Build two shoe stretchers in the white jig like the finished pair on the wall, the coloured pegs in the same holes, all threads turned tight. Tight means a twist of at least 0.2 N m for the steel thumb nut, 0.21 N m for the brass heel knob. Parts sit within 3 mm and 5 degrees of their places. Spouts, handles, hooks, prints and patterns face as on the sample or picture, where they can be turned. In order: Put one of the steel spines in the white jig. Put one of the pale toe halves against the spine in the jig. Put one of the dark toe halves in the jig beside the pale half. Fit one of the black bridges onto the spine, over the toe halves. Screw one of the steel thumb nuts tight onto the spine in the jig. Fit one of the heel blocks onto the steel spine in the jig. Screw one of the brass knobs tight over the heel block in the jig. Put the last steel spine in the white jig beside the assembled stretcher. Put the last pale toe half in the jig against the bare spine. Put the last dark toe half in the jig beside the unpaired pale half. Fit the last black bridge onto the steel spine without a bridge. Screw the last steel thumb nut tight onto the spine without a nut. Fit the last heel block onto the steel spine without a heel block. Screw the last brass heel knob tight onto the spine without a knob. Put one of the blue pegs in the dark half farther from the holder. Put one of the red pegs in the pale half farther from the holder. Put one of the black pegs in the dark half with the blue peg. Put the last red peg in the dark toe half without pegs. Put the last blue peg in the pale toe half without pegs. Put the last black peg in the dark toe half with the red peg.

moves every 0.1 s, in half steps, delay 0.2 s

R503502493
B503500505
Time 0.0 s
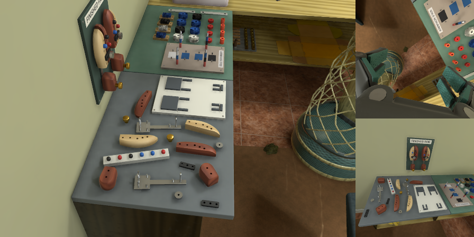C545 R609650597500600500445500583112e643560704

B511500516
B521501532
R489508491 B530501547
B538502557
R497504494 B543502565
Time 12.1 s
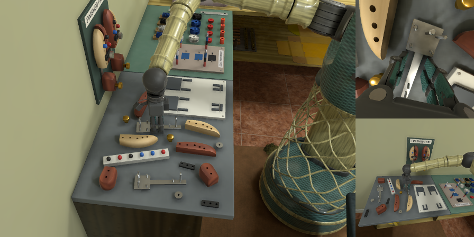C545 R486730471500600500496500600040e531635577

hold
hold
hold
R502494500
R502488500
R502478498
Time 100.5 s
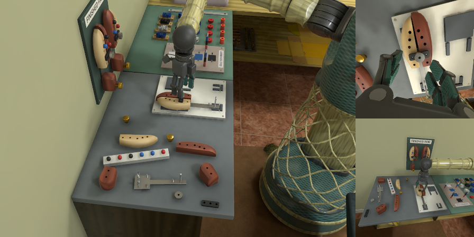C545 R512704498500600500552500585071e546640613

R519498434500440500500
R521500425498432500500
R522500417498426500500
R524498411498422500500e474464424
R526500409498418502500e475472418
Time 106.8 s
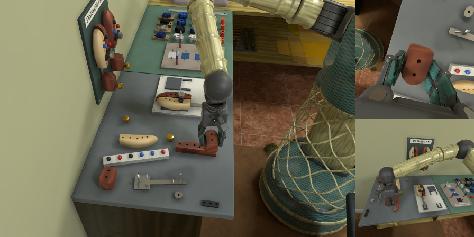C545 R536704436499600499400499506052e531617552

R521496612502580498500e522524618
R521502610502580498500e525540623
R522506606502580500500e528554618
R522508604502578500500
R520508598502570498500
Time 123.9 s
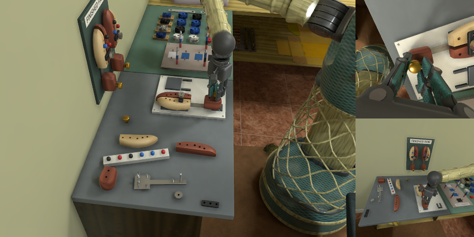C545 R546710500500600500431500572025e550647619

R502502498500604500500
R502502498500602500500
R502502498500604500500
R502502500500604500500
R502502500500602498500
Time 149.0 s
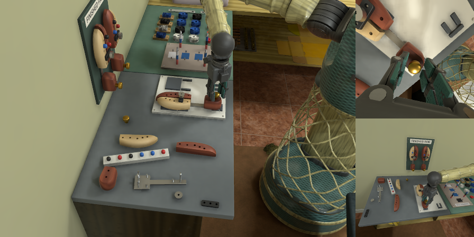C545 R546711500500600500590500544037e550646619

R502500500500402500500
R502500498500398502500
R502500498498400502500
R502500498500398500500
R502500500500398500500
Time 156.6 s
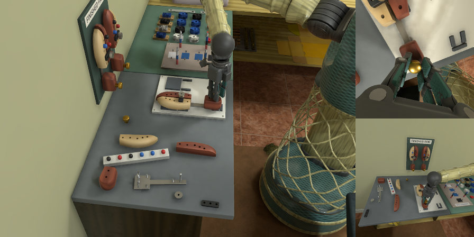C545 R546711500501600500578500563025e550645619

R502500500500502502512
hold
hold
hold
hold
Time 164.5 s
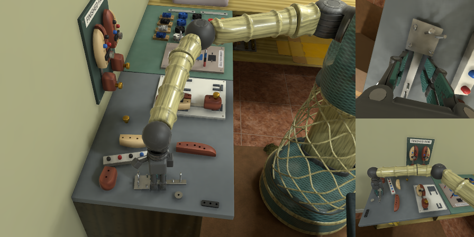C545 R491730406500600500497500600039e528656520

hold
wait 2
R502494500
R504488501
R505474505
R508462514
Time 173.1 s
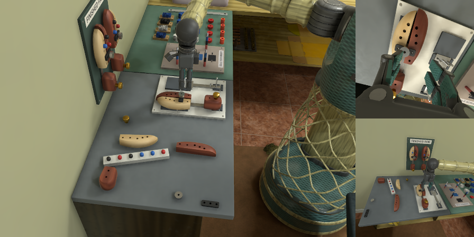C545 R511704506501600500508500600061e548650617

R428510400
R428516398500496502500e451500397
R430522401
R431528405499496504500
R435526414499496504500
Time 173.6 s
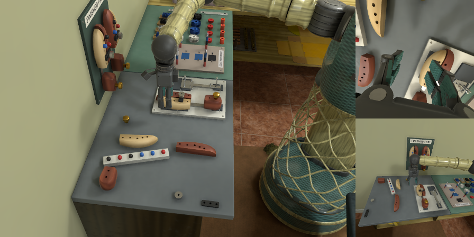C545 R493705481501600500505500600061e536647593

R444526424e478508414
R453526436497498504500e484512427
R462526446e489510441
R467524459500498502500e493510452
R476522469500498502500
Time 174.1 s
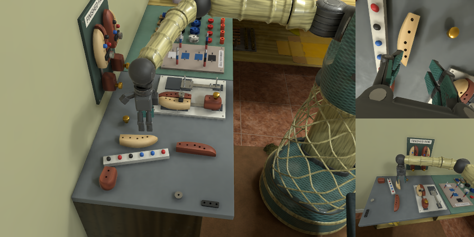C545 R476712458501600500502500600061e528648566

R484516478
R492506488
R498500498
hold
R502500500
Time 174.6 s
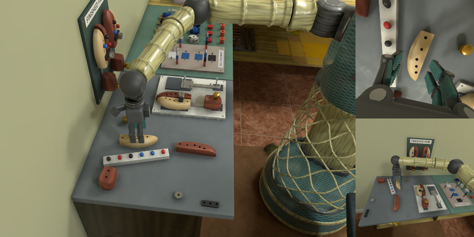C545 R470717450500600500501500600061e527650556

hold
hold
R502504500
R502508502
R502516502
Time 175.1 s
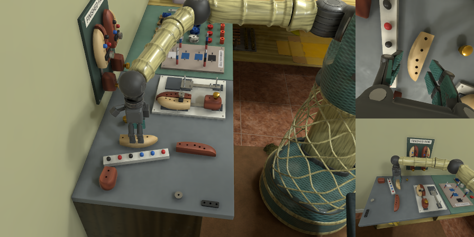C545 R470717449500600500501500600061e527650556

R502524500500502500500
R502528500
R504530501
R504528501
R504526501e500518500
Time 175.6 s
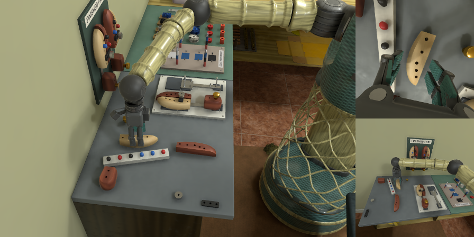C545 R469723450500600500502500600061e527651555

R502520500
R502512500
hold
R504500501
R504500501500500500460
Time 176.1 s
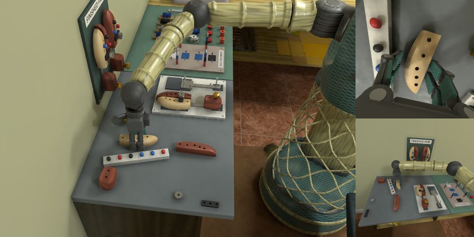C545 R470728450500600500502500600061e527654555

R502500500500500500460
R502500500500500500460
R502500500500500500460
R502500500500500500490
R502500500500500500490
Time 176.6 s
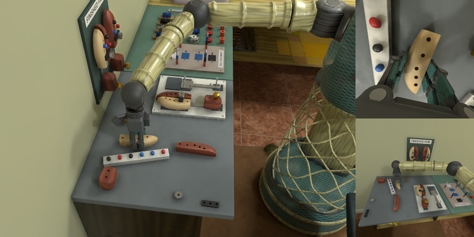C545 R470728450500600500502500600042e527654555

R502500500500500500490
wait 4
R502494500
R504486501
R504474503500496502500
R507462505500492502500
R509450514500486500500
R513444525500478500500e502488531
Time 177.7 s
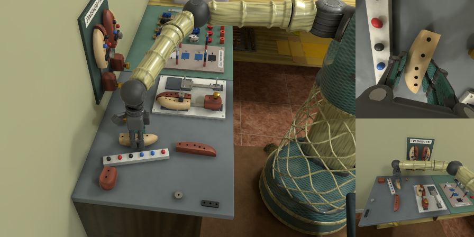C545 R470725450499600500500500600042e527652557

R517444536500468500500
R520446545500458500500
R523446558500448498500
R528450567500438498500e515488570
R534458576500428498500e520500583
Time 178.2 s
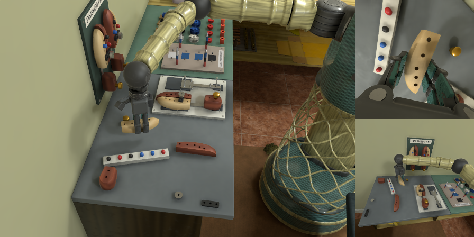C545 R474710459499600499470500596042e529647569

R539468583500420500500
R540482589502418500500
R540494589502416498500
R540498589500414498500
R541498592500414498500e541516592
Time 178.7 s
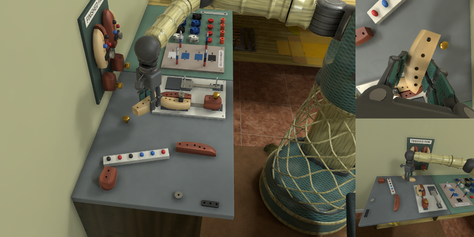C545 R482702482499600499415499553042e536646593

R541498592500414498500
R539500593502414498500
R539500591500414500500
R539504591500414500500
R540508589500416500500
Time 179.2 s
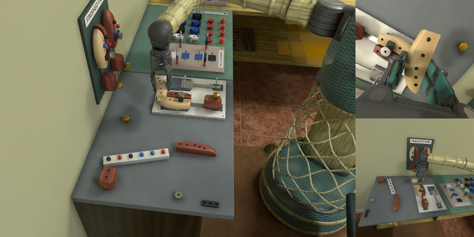C545 R491701504500600500401500483042e545649612

R540512587500418498500
R535512580500422498500
R532512574500430500500
R528514563502440500500
R524514554502450498500
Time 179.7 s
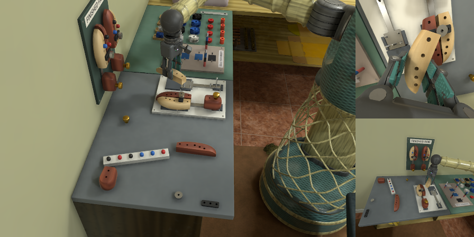C545 R502704530500600499448499415042e564653636

R518514542500460498500
R514512531500468500500
R512508521500478500500e521498518
R508504512500488500500e512494511
R505502505
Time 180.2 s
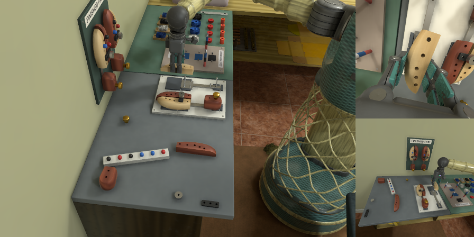C545 R507708542500600500486500401042e573654644

hold
hold
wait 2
R502502498
R502504498500500502500
R502506500
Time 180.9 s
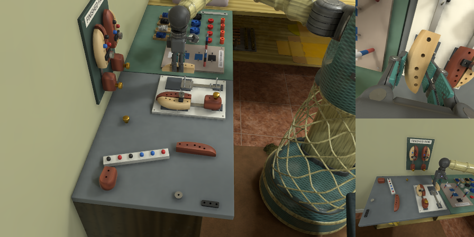C545 R507708544501600500489500401042e573653644

R502508500
R502512500
R502514500
R502514500
R502514500
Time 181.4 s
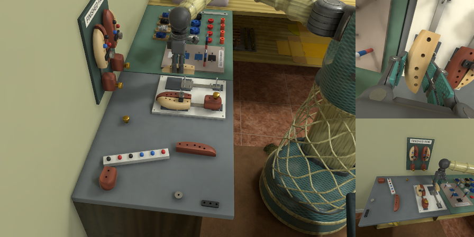C545 R507710544500600500489500401042e574654644

R502514500
R502514500
R502512500
R502510498
R502506498
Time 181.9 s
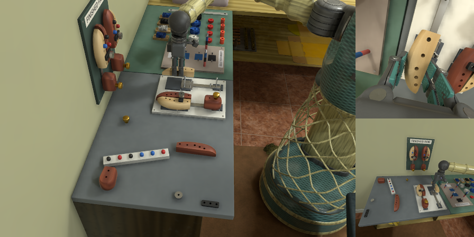C545 R507714544500600500489500401042e574654645

R502504498
hold
hold
R502498498
hold
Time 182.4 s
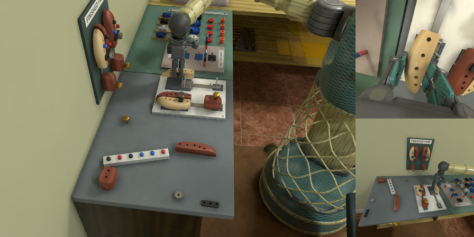C545 R507716544500600500489500401042e574654645

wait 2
R502504498
R502508498
R502516500
R502522500
R502526500
R502524498
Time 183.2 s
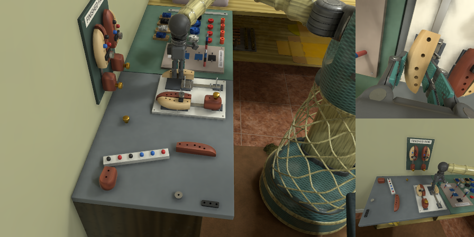C545 R507718544500600500489500401042e574654644

R502518500
R502512500
hold
R502502498500500502511
hold
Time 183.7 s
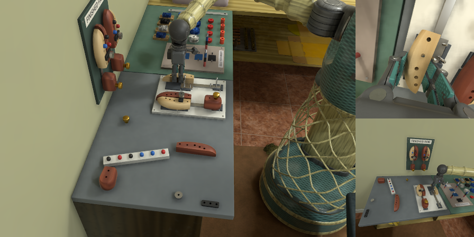C545 R507723544500600500489500401042e573654644

hold
hold
hold
hold
R500494500
R500488500
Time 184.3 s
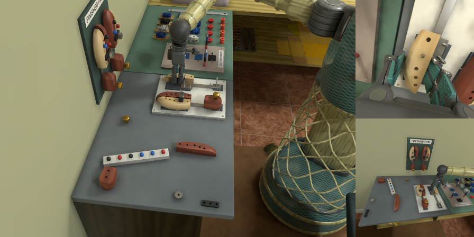C545 R508723544499600499489499401053e574654644

R502478498
R504470499
R502464498
R502460498
R503460496
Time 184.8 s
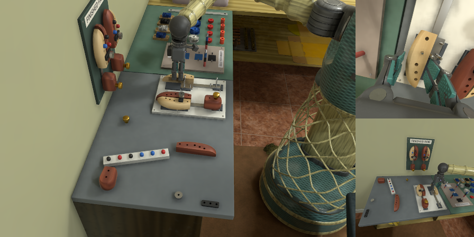C545 R507717544499600499489499401053e574654645

R504462493
R505462483
R506464471500500498505
R509474455
R509484443
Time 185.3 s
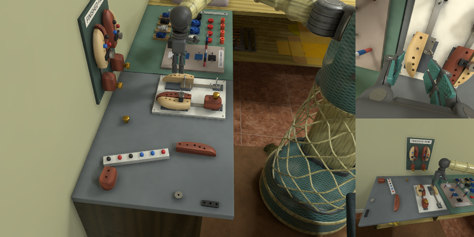C545 R508706540500600499489499401053e572654643

R514492429
R517498416500502500500
R518500398
R520500386
R522502378
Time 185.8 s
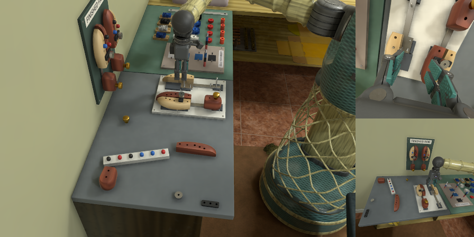C545 R511704522500600500488500401058e562652634

R523502372
R523506370
R523510370500502500500e441494397
R523518372e447502396
R522526376
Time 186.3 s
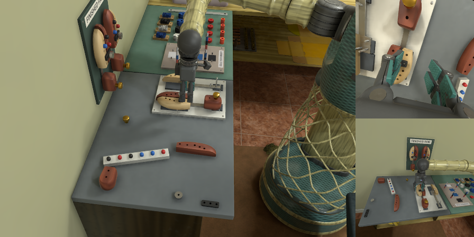C545 R517705485500600500487500401058e540648602

R520526386
R518526400
R517526414
R514524427e484512436
R511524443
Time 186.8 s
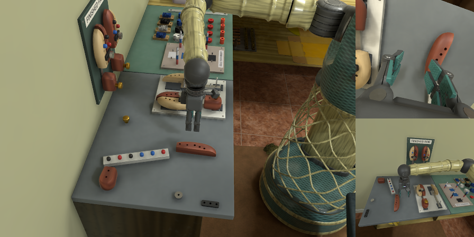C545 R522711457501600501487501401058e531647578

R508522457
R506514471
R505506483
R504502493500502500500
hold
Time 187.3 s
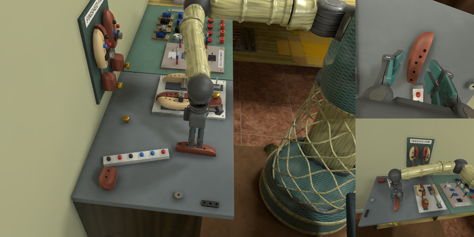C545 R524716443500600500487500401058e528649563

hold
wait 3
R504500501
hold
hold
hold
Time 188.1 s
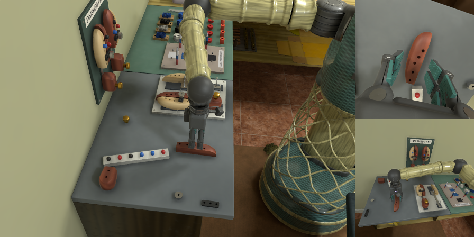C545 R524717443501600500486500401058e527649563

R502504500
R502512498
R502522498
R502526498
R502528500
R502528500
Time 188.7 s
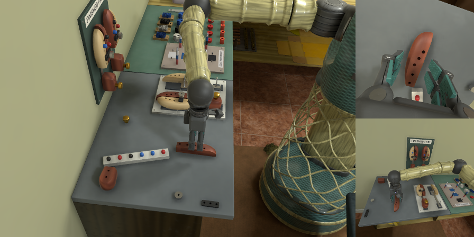C545 R524721443501600500486500401058e527650562

R502524500e501516504
R502516500e501510506
R502508500e501502506
Re501498506
hold
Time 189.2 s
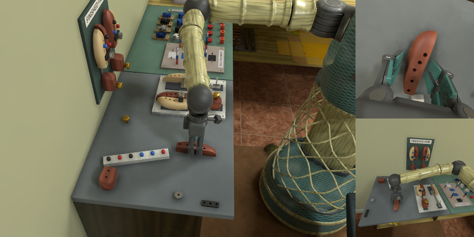C545 R524726443501600500486500401058e527652562

R504500501500500502460
R502500500500500502460
R502500500500500500460
R502500500500500500460
hold
hold
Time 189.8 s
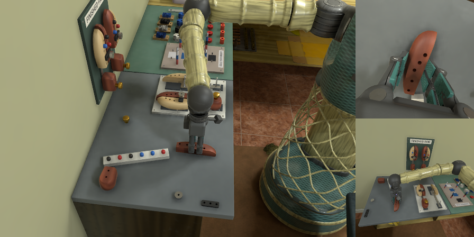C545 R524726443500600500486500401040e527652562

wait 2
R502496500
R502488500
R502476502500502500500
R503468505500506500500
R502458511500512500500e502492519
R498450518500520500500
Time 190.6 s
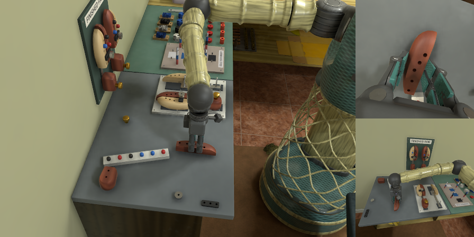C545 R524722443500600500485500401040e527650563

R496448530500530500500
R495446538500536500500
R493448546500546500500
R492450553502554500500e513494558
R490456563502564500500
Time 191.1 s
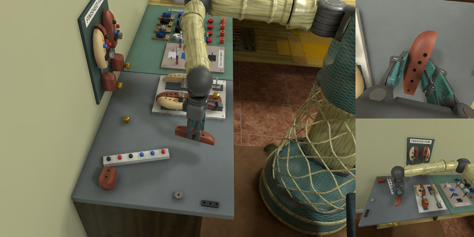C545 R523710450500600500464500407040e529647570

R488466569500570500500
R487476575500576500500
R487488579502580500500
R485494579502580498500e528512575
R487498579500580498500
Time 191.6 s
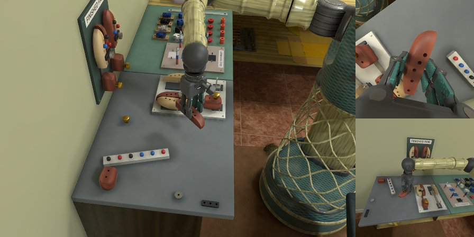C545 R519699469500600499412499452039e535645591

R487500579500582500500
R487498579502582502500
R487500579502580500500
R487500579502580500500
R487502579500580500500
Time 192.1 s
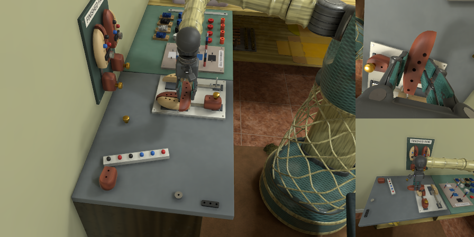C545 R514699491500600500403500526039e544647610

R487504579500580500500
R487510579502580500500
R487512577502578500500
R488512569500570500500
R490512561500562500500
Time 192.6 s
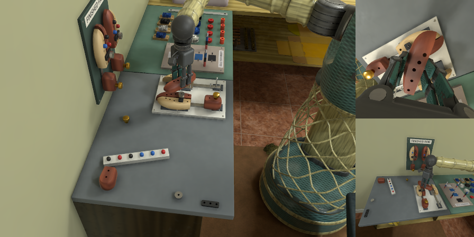C545 R510701513500600500448500585039e555650626

R492512551502554500500
R494512542502546500500
R495512534500536500500
R497512526500528500500
R498508518502518500500
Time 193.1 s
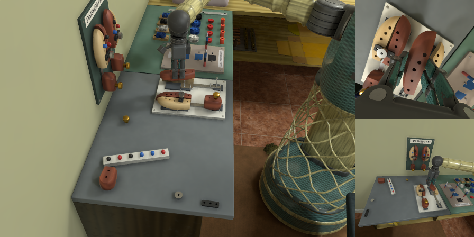C545 R506704528500600500498500600039e563653635

R500504510502510500500
R502502502500506500500
R502500500
hold
hold
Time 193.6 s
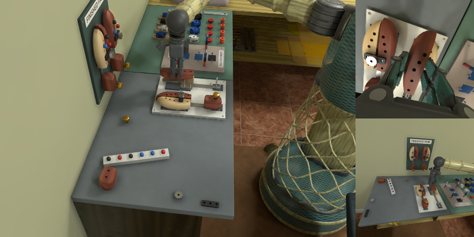C545 R506706531500600500511500599039e564653636

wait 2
R502500498
hold
R502500498
hold
R502500498
hold
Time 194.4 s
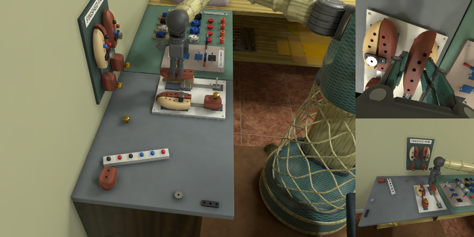C545 R506706531500600500511500599039e564653636

hold
R504502501500500502500
R504506503
R504508503
R502510500
R502512500
R502512500
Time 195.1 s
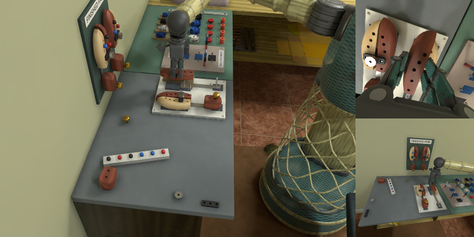C545 R506707532500600500511500599039e565653637

R502512500
R502512498
R504514499
R502512498
R502510500
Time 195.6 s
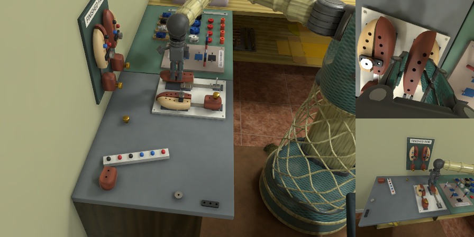C545 R506711532500600500511500599039e565653637

R502508500
R502506500
hold
hold
hold
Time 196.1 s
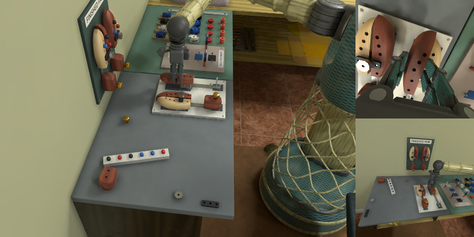C545 R506713532500600500511500599039e565653637

R502504498
R502506498
R502508500
R502512500
R504512499
R502512498500498502500
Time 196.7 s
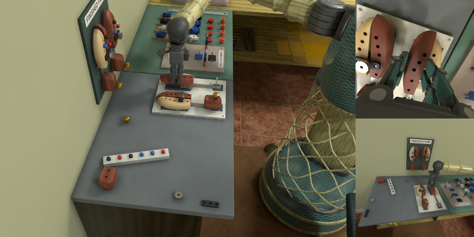C545 R506715532500600500511500599039e565653637

R502510498500496502500
R502506498500496500500
hold
R502504498500498500510
R502504498500498500505
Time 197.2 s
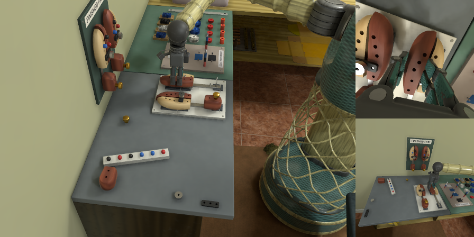C545 R506717531499600499509501600039e565653637

hold
hold
hold
hold
R502496500
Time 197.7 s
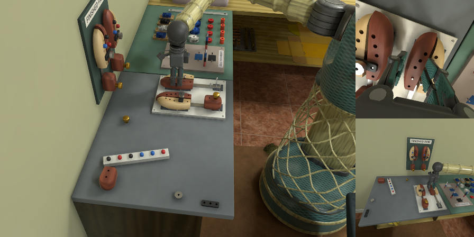C545 R506718531500600499508501600044e565653636

R502490500
R502480500
R502474498
R504472499
R505474497
R504474489
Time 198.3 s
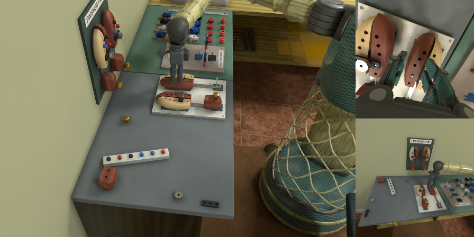C545 R506713531500600499508501600044e565653637

R504472478500502500494
R507474467
R511476453
R514482440
R517488426
